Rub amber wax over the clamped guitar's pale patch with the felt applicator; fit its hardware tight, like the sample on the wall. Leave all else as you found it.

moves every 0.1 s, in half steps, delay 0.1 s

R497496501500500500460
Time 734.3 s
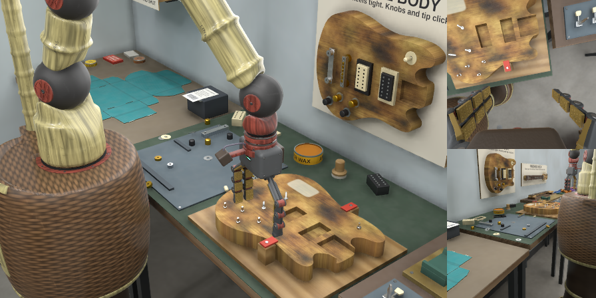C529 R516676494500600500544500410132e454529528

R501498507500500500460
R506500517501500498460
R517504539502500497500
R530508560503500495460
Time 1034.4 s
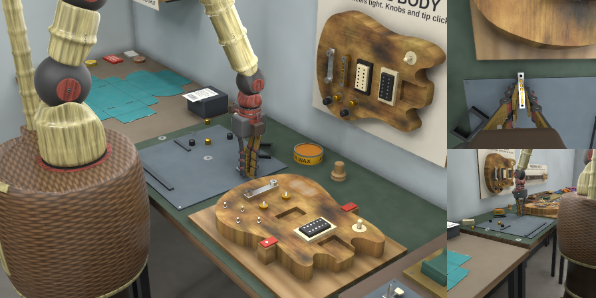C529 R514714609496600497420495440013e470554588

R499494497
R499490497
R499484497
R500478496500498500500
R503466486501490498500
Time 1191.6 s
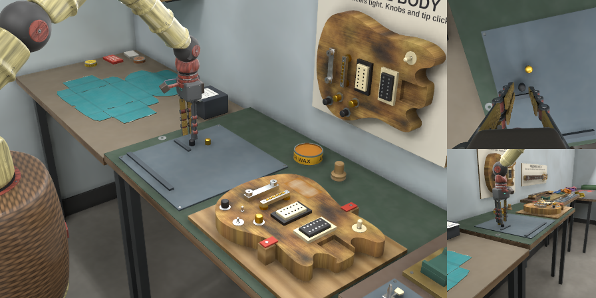C529 R471707660500600500545500411034e420568599

hold
hold
hold
hold
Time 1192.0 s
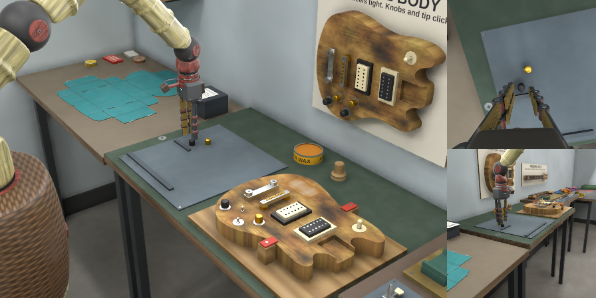C529 R471707660500600500545500411034e420568598

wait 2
R499500497
R499504497
R497512496
R497518496
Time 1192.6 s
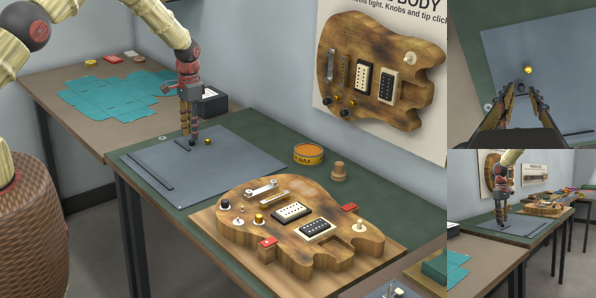C529 R471708660500600500545500411034e420569599

R498520499
R498518499
R499512497
R499506497
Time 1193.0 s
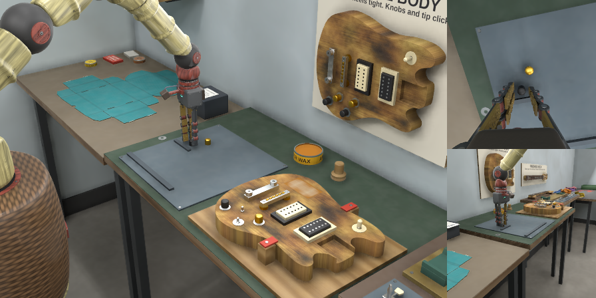C529 R471713660500600500545500411034e421572600

R499500497
hold
R499496497500500500466
R499496497
hold
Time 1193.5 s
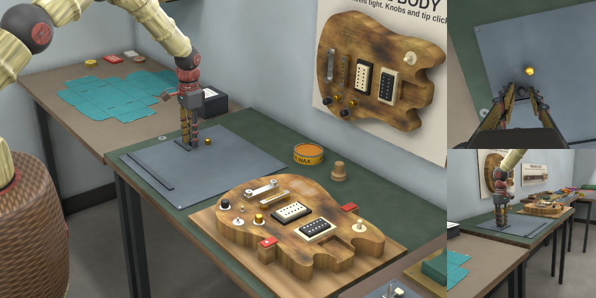C529 R471714660500600500545500411034e421573600

hold
hold
hold
hold
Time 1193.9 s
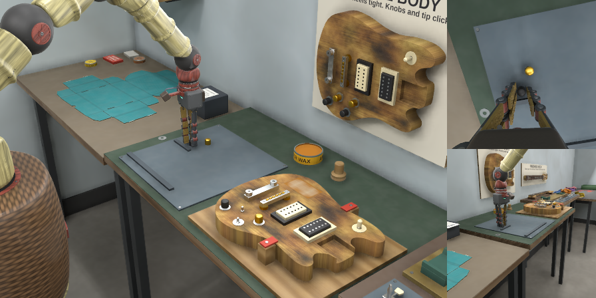C529 R471714660500600500545500411020e421573600

hold
hold
hold
hold
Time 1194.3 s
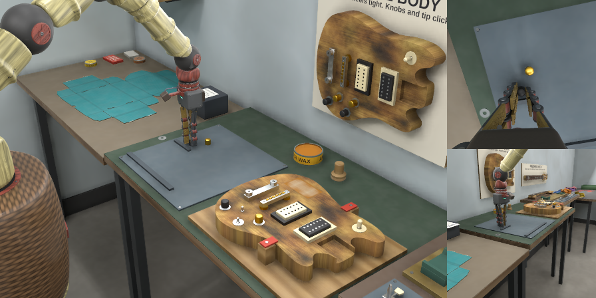C529 R471714660500600500545500411018e421573600

hold
R499494497
R499490497
R499482497
R498476495
R504468481
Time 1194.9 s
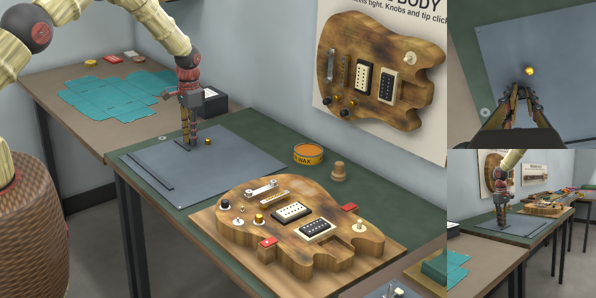C529 R471713660500600500545500411018e421572600

R509462464
R516462438500502500500
R522464411499504502500
R528470392499504502500
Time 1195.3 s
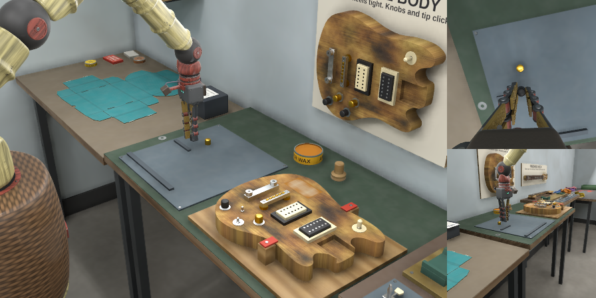C529 R473706653501600500544500410018e421565595

R532474381500504500500
R533478376500504500500
R533478376
R533478376497504501500
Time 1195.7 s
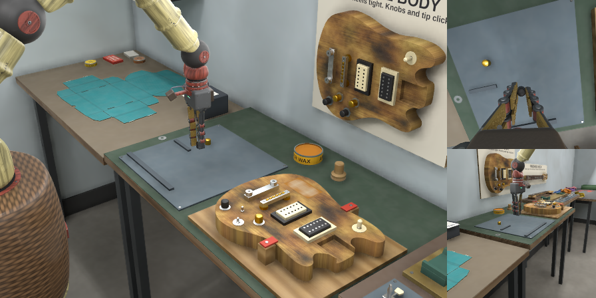C529 R480701628500600501542501409017e425554581

R533478376
R533480376498504499500
R535478375498504499500
R535478375
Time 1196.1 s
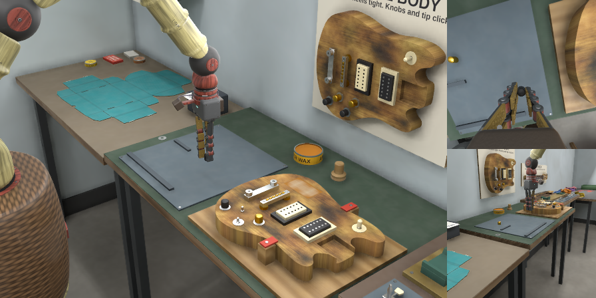C529 R486697605500600501540501408017e428547566

R534478377497504501500
R533480376
R534482374498504499500
R535484375498504499500
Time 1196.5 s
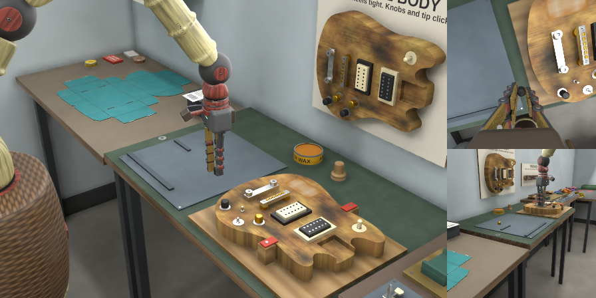C529 R494693575499600500537501407017e431543550

R535488375498504499500
R533496379
R531504387498504499500
R527512407
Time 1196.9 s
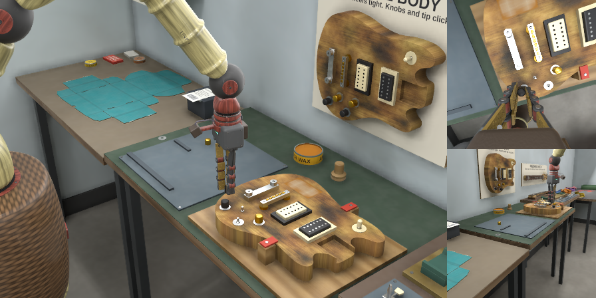C529 R501691548500600501534501406017e433542536

R520516431
R511514460
R504508484
R499502497
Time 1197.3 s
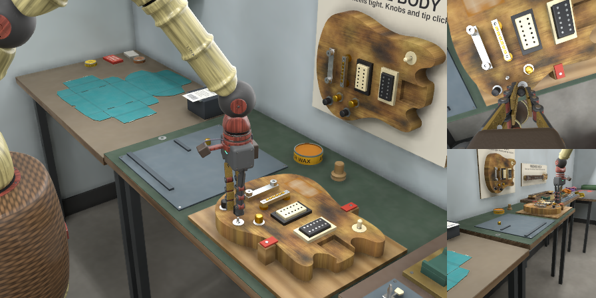C529 R505694533500600501533501406017e437545528

hold
R497498501500502500500
hold
hold
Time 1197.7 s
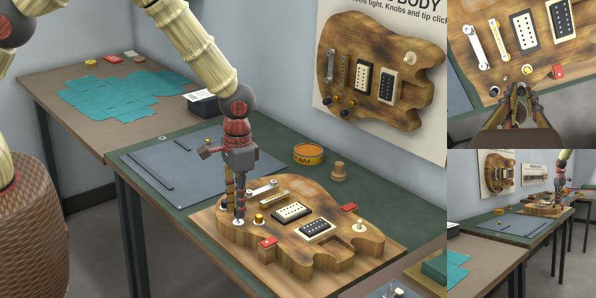C529 R506695532500600500532500405017e438546527

hold
hold
R496496503
R495496504
hold
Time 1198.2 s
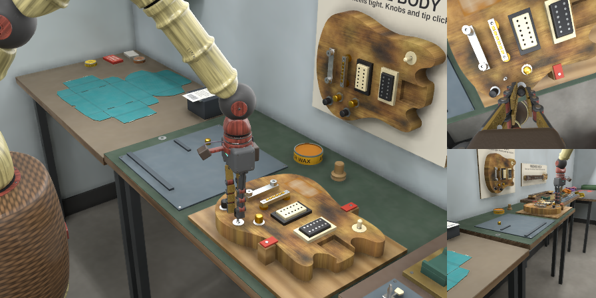C529 R506696532500600500532500405017e438546527

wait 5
R497498501
R497502501
R498506499
R498506499
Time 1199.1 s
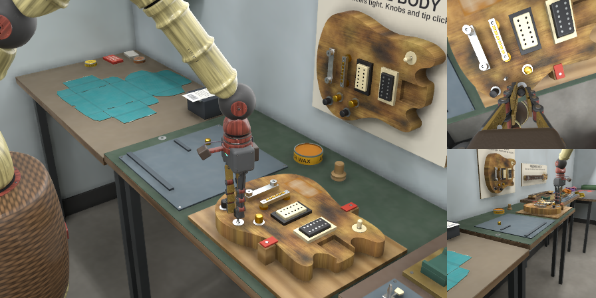C529 R506696532500600500532500405017e438546528

R497506501
R497506501
R497506501
R497506501
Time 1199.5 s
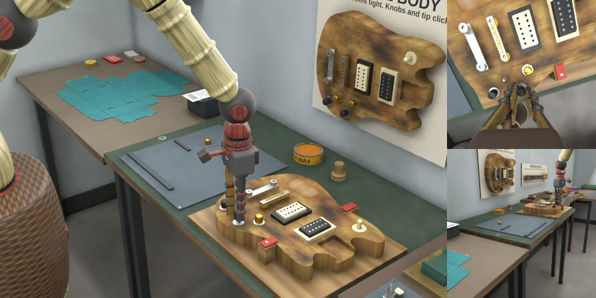C529 R506698532500600500532500405017e439547528

R497504501
hold
hold
R497496501500500500511
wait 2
